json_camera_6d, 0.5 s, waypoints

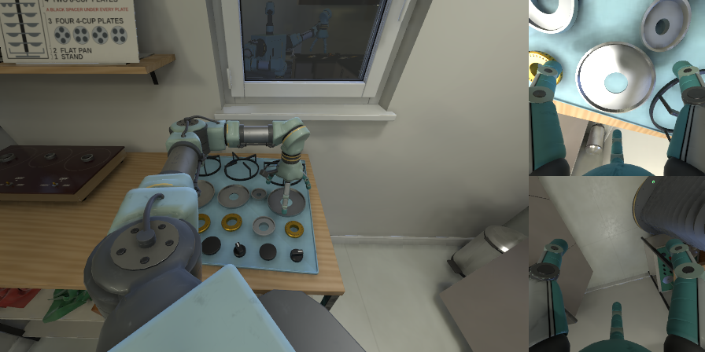R 451 276 67, 0 76 64, -64 -50 59, 142, tips 0 -82 147, 71 41 147, -71 41 147. L 83 61 705, 0 76 65, -76 -42 50, 142, tips 0 88 143, 76 -44 144, -76 -44 144. Base. Head 50 40. Camera 559, 0 -76 -65
{"right": {"position": [0.451, 0.276, 0.067], "rotation": [-0.772, 0.410, -0.486, -0.636, -0.497, 0.590], "gripper": 0.142, "thumb": [0.000, -0.082, 0.147], "index": [0.071, 0.041, 0.147], "middle": [-0.071, 0.041, 0.147]}, "left": {"position": [0.083, 0.061, 0.705], "rotation": [-0.653, 0.490, -0.577, -0.757, -0.421, 0.499], "gripper": 0.142, "thumb": [0.000, 0.088, 0.143], "index": [0.076, -0.044, 0.144], "middle": [-0.076, -0.044, 0.144]}, "base": [0.000, 0.000, 0.000], "head": [0.881, 0.700]}

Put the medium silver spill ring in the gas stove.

{"right": {"position": [0.451, 0.276, 0.067], "rotation": [-0.772, 0.411, -0.486, -0.636, -0.497, 0.590], "gripper": 0.142, "thumb": [0.000, -0.082, 0.147], "index": [0.071, 0.041, 0.147], "middle": [-0.071, 0.041, 0.147]}, "left": {"position": [0.081, 0.078, 0.716], "rotation": [-0.654, 0.490, -0.577, -0.757, -0.421, 0.500], "gripper": 0.142, "thumb": [0.000, 0.089, 0.143], "index": [0.077, -0.044, 0.143], "middle": [-0.077, -0.044, 0.143]}, "base": [0.000, 0.000, 0.000], "head": [0.881, 0.700]}
